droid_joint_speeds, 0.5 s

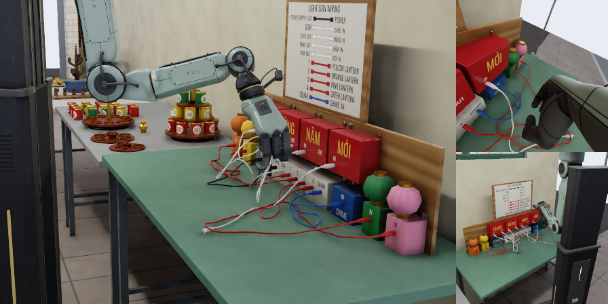R joints 0 0 106 -21 -85 72, 548 -51 160, 16 24 -96, 36 -92 -17, 9, tips 22 36 129, 23 76 131, 8 52 89, -14 48 79. Torso joints 834. Base. Camera 395 -1599 546, 2 97 -23, 100 -1 2

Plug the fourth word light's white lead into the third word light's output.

[0.00, -0.02, 0.03, 0.00, 0.00, 0.00, 0.92, 0.000, 0.000, 0.000, 0.000, 0.000, 0.000, 0.000, 0.000, 0.000, 0.000, 0.000, 0.000, 0.000, -0.071, 0.000, -0.001]
